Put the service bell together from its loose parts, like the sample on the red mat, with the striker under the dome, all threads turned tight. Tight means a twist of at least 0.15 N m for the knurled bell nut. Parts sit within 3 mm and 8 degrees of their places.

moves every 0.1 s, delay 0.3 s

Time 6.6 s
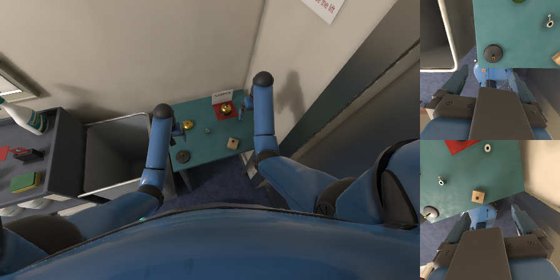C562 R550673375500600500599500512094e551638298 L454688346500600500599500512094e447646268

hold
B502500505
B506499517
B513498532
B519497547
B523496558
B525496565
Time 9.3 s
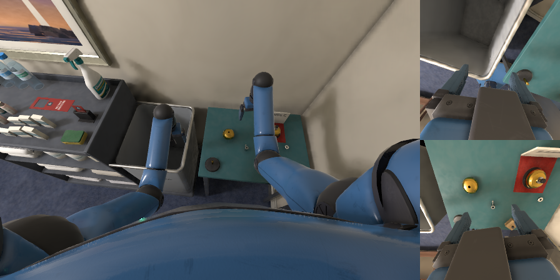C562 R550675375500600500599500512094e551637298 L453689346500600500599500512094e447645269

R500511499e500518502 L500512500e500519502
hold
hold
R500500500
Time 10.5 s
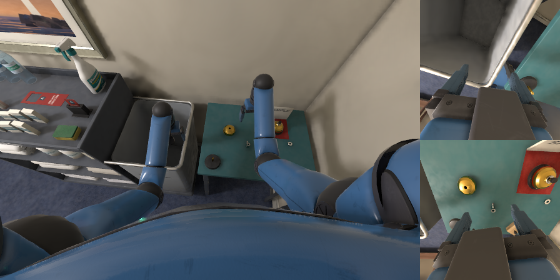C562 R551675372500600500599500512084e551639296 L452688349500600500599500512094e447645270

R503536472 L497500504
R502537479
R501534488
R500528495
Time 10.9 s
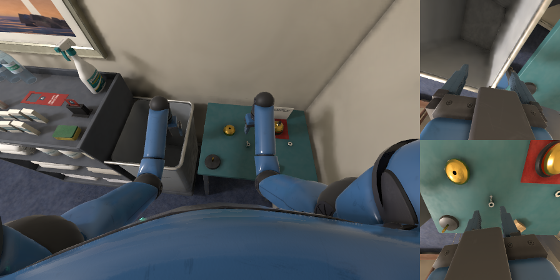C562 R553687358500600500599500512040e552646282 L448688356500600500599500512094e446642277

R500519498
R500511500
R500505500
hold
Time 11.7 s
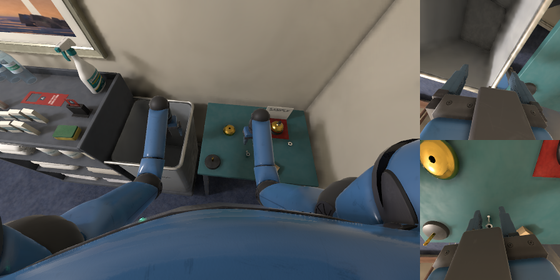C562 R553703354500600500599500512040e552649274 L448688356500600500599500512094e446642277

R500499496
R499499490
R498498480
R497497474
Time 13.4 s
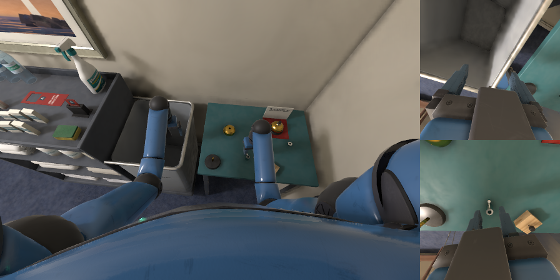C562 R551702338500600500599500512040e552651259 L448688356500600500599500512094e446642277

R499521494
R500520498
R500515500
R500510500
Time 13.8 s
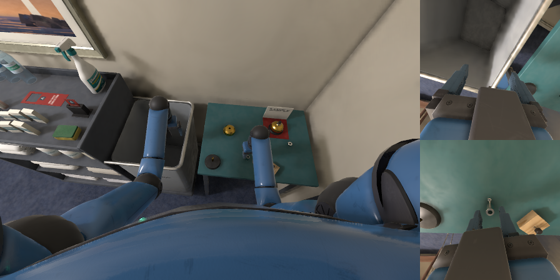C562 R551708334500600500599500512040e552652255 L448688356500600500599500512094e446642277

hold
hold
R500500500
hold
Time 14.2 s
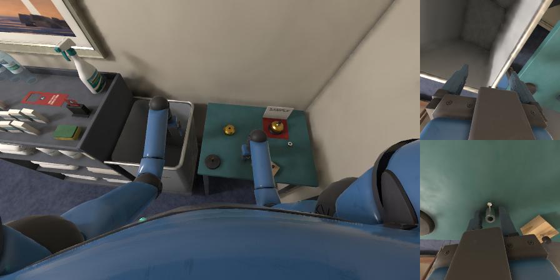C562 R551714334500600500599500512040e552652254 L448688356500600500599500512094e446642277

R500500500500500500460
hold
hold
hold
hold
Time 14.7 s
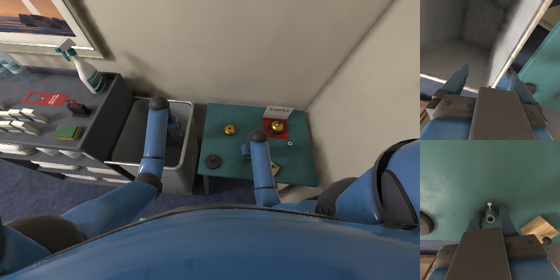C562 R551715334500600500599500512040e552652254 L448688356500600500599500512094e446642277

hold
hold
hold
R499493500
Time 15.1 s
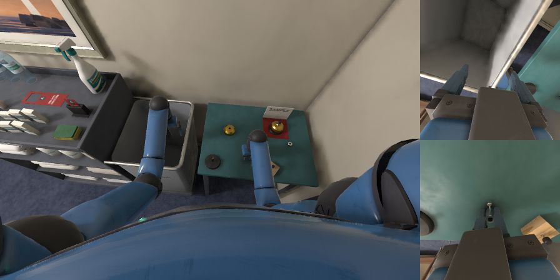C562 R551715334500600500599500512019e552652254 L448688356500600500599500512094e446642277

R495487499
R483483498
R470481498
R458481497
R451482496
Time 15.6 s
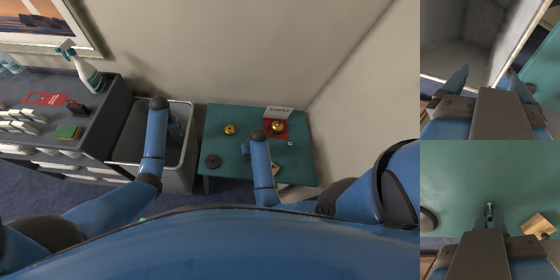C562 R549711334500600500599500512019e552652254 L448688356500600500599500512094e446642277

R448482496
R448483496
R450484496
R453485497
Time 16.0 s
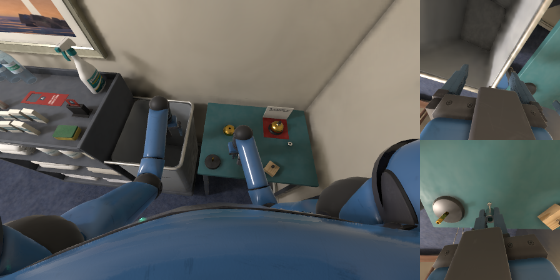C562 R530703332501600500599499512019e551652255 L448688356500600500599500512094e446642277

R461489497
R470495498
R482502499
R493506500
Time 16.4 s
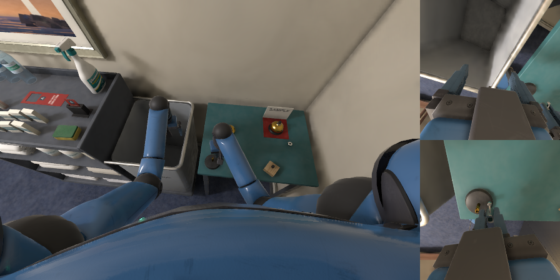C562 R509696331501600500599499512019e547651260 L448688356500600500599500512094e446642277

R499505500
hold
hold
hold
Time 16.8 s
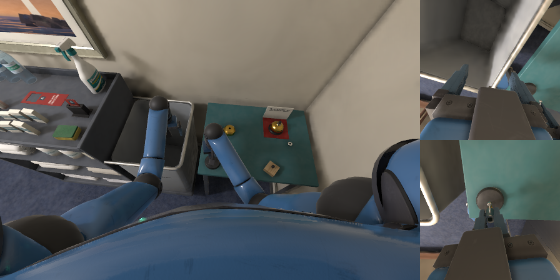C562 R503697330500600500599500512019e544651263 L448688356500600500599500512094e446642277

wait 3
R500504499
R500508498
R500510498
R500512499
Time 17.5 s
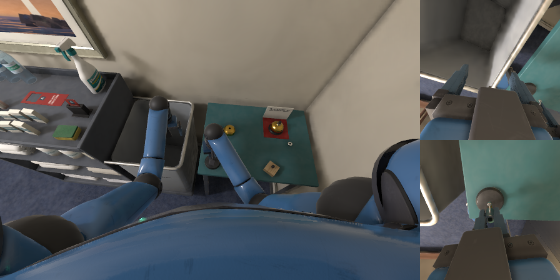C562 R503698330500600500599500512019e544651263 L448688356500600500599500512094e446642277

R500520499
R500528498
R500521500
R500513501
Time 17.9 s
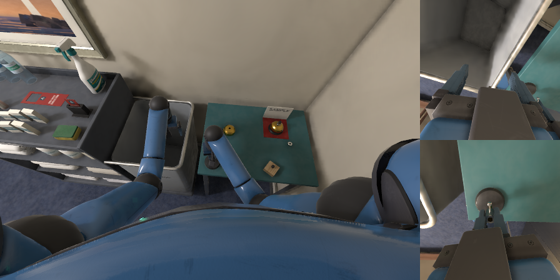C562 R503701330500600500599500512019e544651263 L448688356500600500599500512094e446642278

R500506501
hold
hold
R500501501500500500512
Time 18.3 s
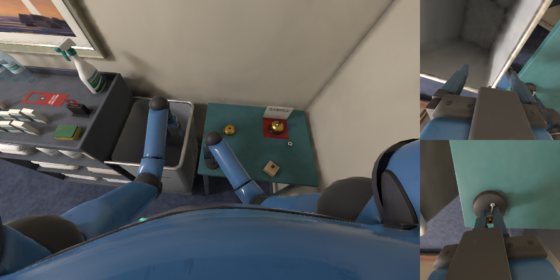C562 R503710329500600500599500512018e545651261 L448688356500600500599500512094e446642277

hold
hold
hold
hold
hold
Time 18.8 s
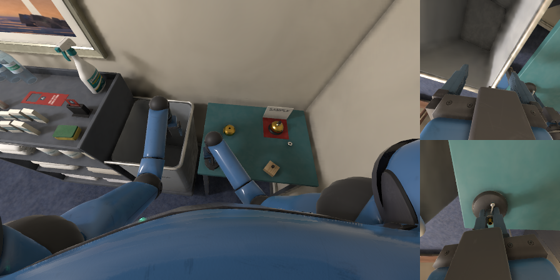C562 R503711330500600501599500513019e545651261 L448688356500600500599500512094e446642277

hold
hold
hold
R499493500
R499485500
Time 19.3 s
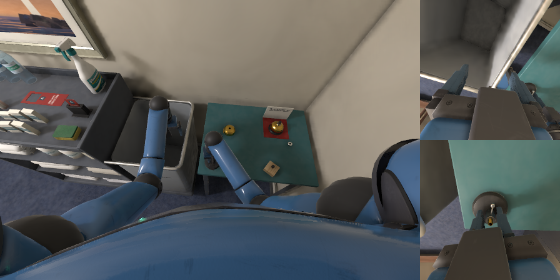C562 R503711330500600500599500512030e545651261 L448688356500600500599500512094e446642277

R500475500
R501469501500500500540
R504471506500500500540
R507479514499500500540
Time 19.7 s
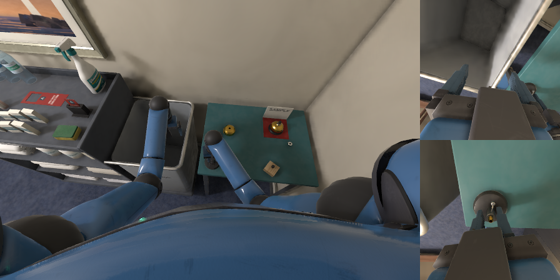C562 R502708330500600500599500512030e545651261 L448688356500600500599500512094e446642277

R513492526499500500540
R518502536500500500540
R521507542500500499539
R523508545
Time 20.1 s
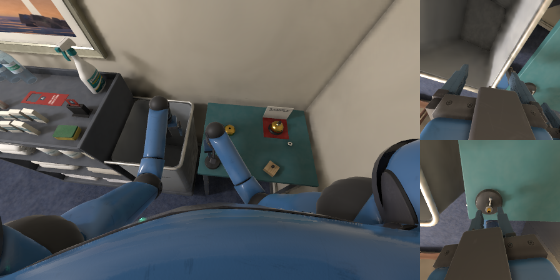C562 R504696333500600500599500512041e544650264 L448688356500600500599500512094e446642278

R524508547
R524508547
R524507546
R522507544
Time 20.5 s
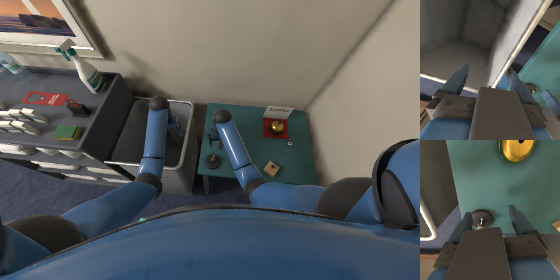C562 R513698350500600499599500512091e541647276 L448688356500600500599500512094e446642277

R519506538
R515505531
R510503520
R506501512
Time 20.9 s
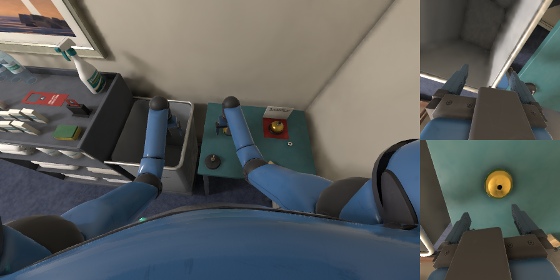C562 R524702373500600499599500512094e542638297 L448688356500600500599500512094e446642277

R503500505
hold
hold
hold
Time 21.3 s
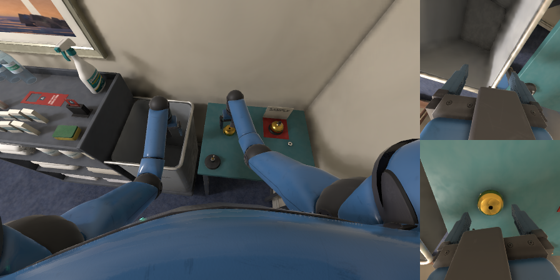C562 R528703381500600500599500513094e542634303 L448688356500600500599500512094e446642277

hold
R499507499
R500514499
R500522499500500501500
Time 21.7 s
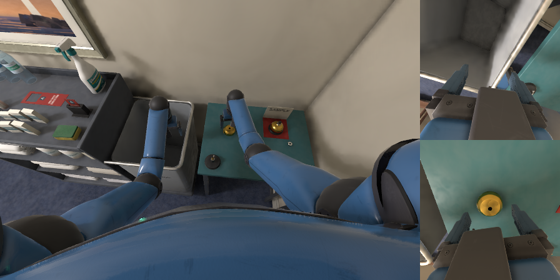C562 R528703381500600500599500513094e542634303 L448688356500600500599500512094e446642277

R500526499
R500522499
R500513500
R500506500
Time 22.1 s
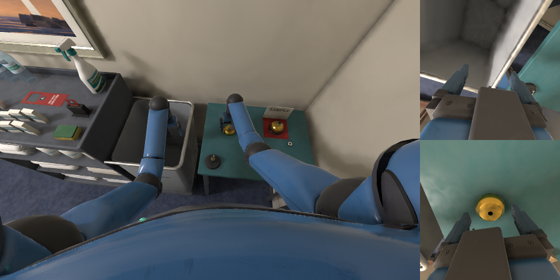C562 R528711380500600499599500513094e542633304 L448688356500600500599500512094e446642277

hold
hold
hold
hold
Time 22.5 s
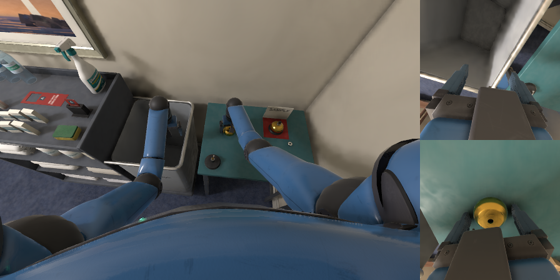C562 R528716380500600500599501512094e542632306 L448688356500600500599500512094e446642277

R500500500500500500460
R500500499500500500460
R500499499501500500460
hold
R500500500500500500460
R500500500500500500490
R500500500500500500490
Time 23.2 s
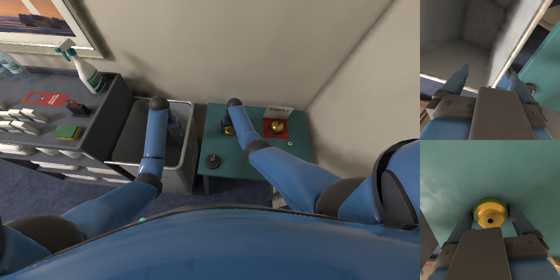C562 R528716380500600500599500512079e542632305 L448688356500600500599500512094e446642277

R500500500500500500490
hold
hold
hold
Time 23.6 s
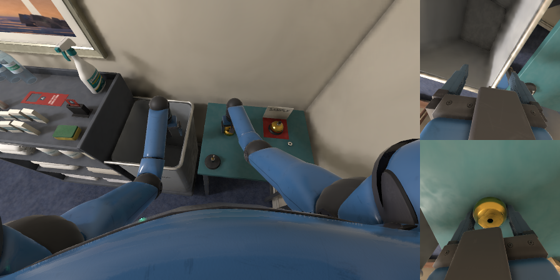C562 R528716380500600500599500512075e542632305 L448688356500600500599500512094e446642277

hold
R499494499
R498488497
R493484487
R487482475
R482483464
R479485457
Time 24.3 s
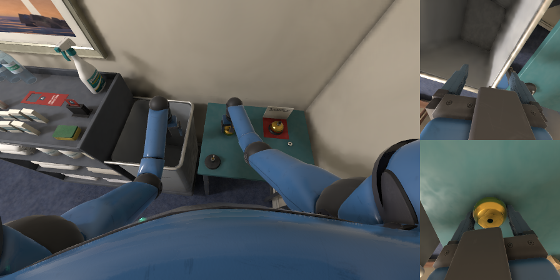C562 R528714380500600501599500512075e542634303 L448688356500600500599500512094e446642277

R477486454499500500500
R477486454
R477486455
R477486455
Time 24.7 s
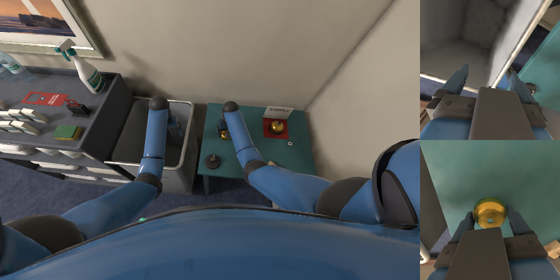C562 R521707366500600501599500512075e541643288 L448688356500600500599500512094e446642277

R478487457
R479488460
R483493467
R487498475
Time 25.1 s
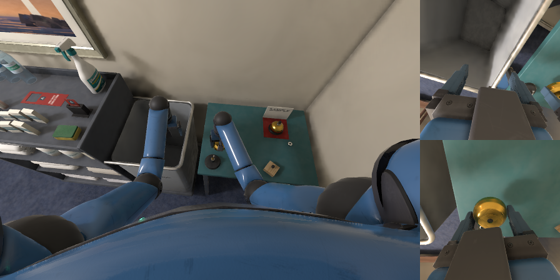C562 R511700346500600501599500512075e542649272 L448688356500600500599500512094e446642277

R492504485
R496507494
hold
R500501500
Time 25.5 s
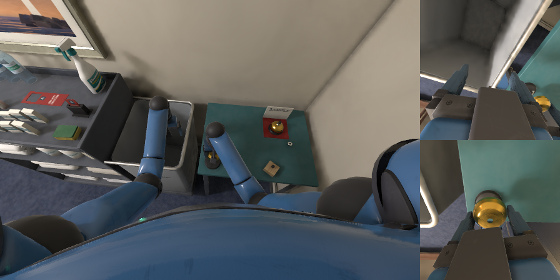C562 R503697331500600500599500512075e544651263 L448688356500600500599500512094e446642277

hold
hold
hold
hold
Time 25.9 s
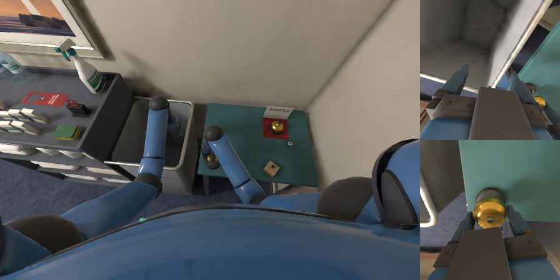C562 R502699330500600500599500512075e544651262 L448688356500600500599500512094e446642277

hold
R500505499
R501512499
R501517499
R500519499
R500516499
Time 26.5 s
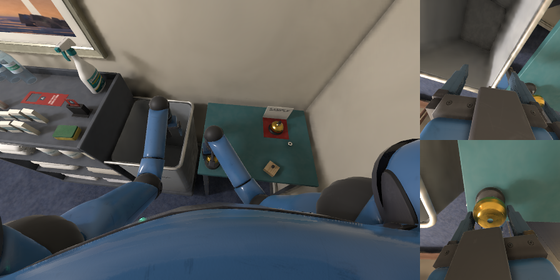C562 R502701329500600500599500512075e544651262 L448688356500600500599500512094e446642277

R500511500
R500508500
R500507500
hold
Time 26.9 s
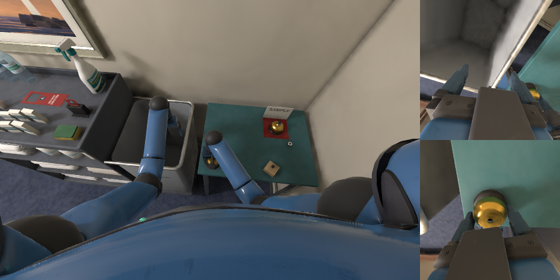C562 R503709329500600500599500512075e545651261 L448688356500600500599500512094e446642277

hold
hold
R500500500500500500511
hold
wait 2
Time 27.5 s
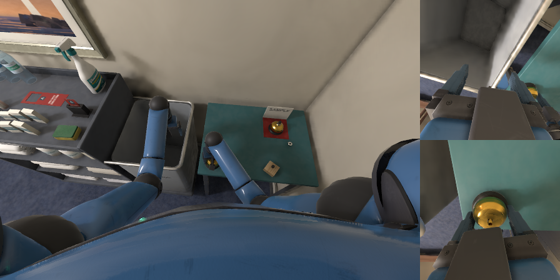C562 R503711329500600500599500512075e545651261 L448688356500600500599500512094e446642277

hold
hold
R500494499
R500486499
R500475500
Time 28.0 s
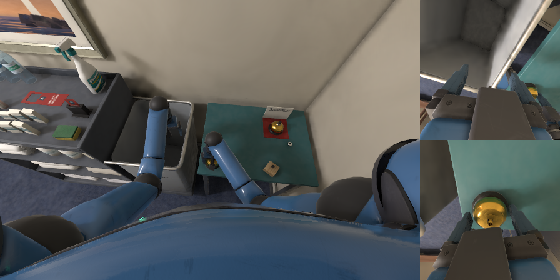C562 R503711329500600500599500512086e545651261 L448688356500600500599500512094e446642277

R502468500
R507470502500498500500
R515478504500496500500
R528490507500495500500
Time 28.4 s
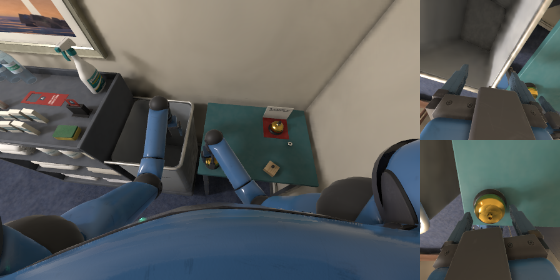C562 R503705329500600500599500512086e545651261 L448688356500600500599500512094e446642277

R540500510500493500460
R548504512500492499460
R551505512500493499460
R551505513500493499500
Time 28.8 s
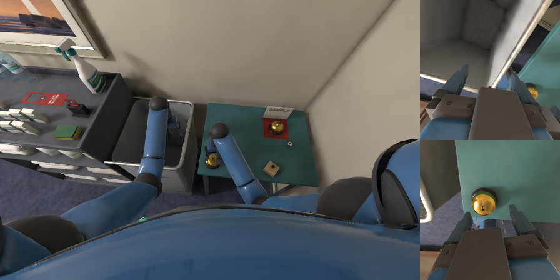C562 R510696331499600500598501517086e546651261 L448688356500600500599500512094e446642277

R552505513500492499469
R552505513500492499500
R552505513500493499500
R552505513500493499500
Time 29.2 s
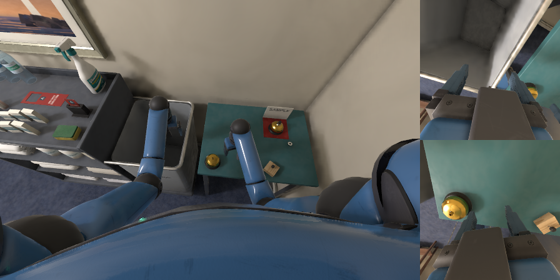C562 R531698337499600500596501529059e549651260 L448688356500600500599500512094e446642277

R552505514500493499500
R552505514501492499500
R552505513501492499500
R552505513500493499500
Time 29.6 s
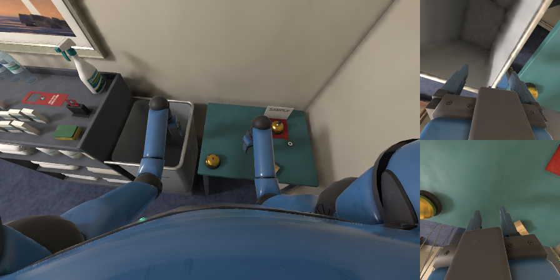C562 R554700343499600500592501539042e552651263 L448688356500600500599500512094e446642277

R552505513500493499500
R552505514500492499500
R552505514500492499500
R551505513500493499500
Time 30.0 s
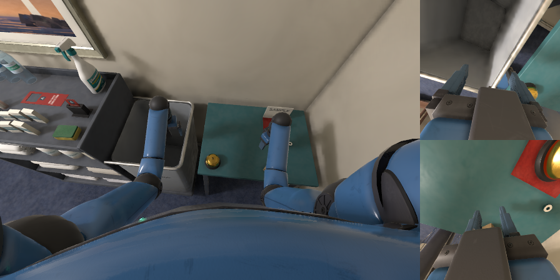C562 R579703349499600500586501551042e559648274 L448688356500600500599500512094e446642277

R549504512501493499500
R542503511501493500500
R533502509500493500500
R522501506500495499500
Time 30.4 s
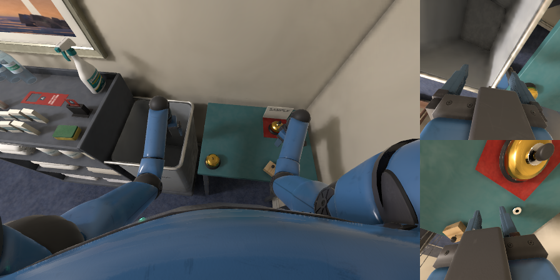C562 R599705354500600499581501559042e566645282 L448688356500600500599500512094e446642277

R513501503500497499500
R506500501
hold
hold
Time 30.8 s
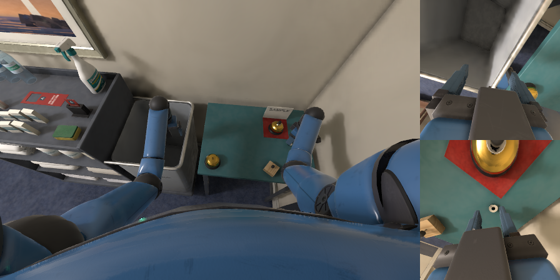C562 R614706358499600500574501567042e574639289 L448688356500600500599500512094e446642277

hold
hold
R500505500
R501511499
R501517498501500500500
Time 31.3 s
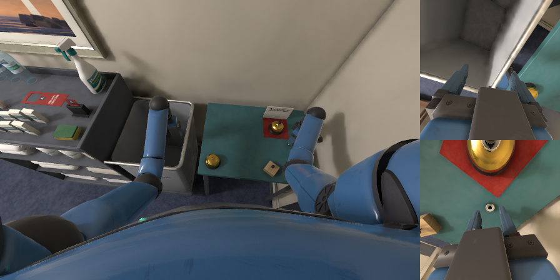C562 R616706359500600500574500568042e576639290 L448688356500600500599500512094e446642277

R501521497
R500518498
R500510500
R500504500
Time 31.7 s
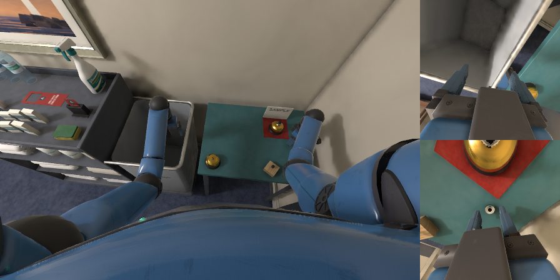C562 R616711358500600500574500568042e576639290 L448688356500600500599500512094e446642277

hold
hold
hold
hold
